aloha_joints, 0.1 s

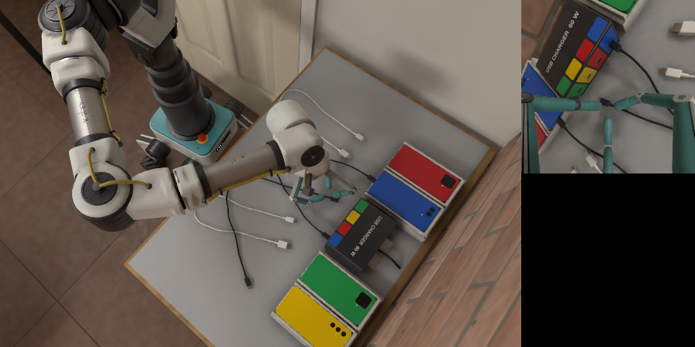R joints 97 45 -95 99 -113 71 60, 662 -160 4, 43 -2 -90, -90 3 -43, 24, tips 0 -18 167, 16 9 168, -16 9 167. Torso joints 263. Camera 718 -477 955, -24 28 -93, 85 52 -6
[1.685, 0.786, -1.659, 1.720, -1.970, 1.247, 1.050, 0.14, 0.000, -0.018, 0.167, 0.016, 0.009, 0.168, -0.016, 0.009, 0.167, 0.263]

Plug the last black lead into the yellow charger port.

[1.729, 0.817, -1.658, 1.792, -1.977, 1.261, 1.071, 0.14, 0.000, -0.019, 0.168, 0.017, 0.009, 0.167, -0.016, 0.009, 0.168, 0.262]
